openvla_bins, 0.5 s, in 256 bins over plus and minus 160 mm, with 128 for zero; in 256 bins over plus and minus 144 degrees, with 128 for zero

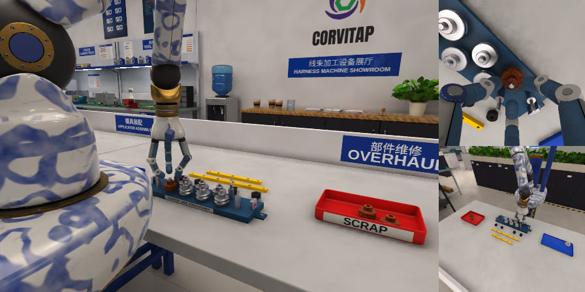R -133 68 696, 0 97 22, -96 -7 27, 30, tips 0 -23 147, 20 12 146, -20 12 147. Base. Camera 1111, 0 -98 -22

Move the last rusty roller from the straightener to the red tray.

128 144 132 128 128 128 54 128 128 128 128 128 128 128 128 128 128 128 128
